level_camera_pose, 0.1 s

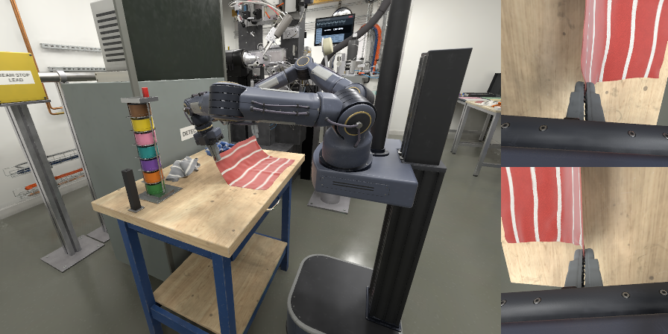R 20 315 1250, 11 96 -26, -89 21 40, 2. L -150 314 907, 27 96 7, 86 -21 -46, 2. Base. Camera 1247, -1 37 93, 100 3 0
R505579562511596474411521540002 L463579477527596507586479454002 B500500500

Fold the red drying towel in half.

R498582566513596474411522539000 L456582480528596505585477453000
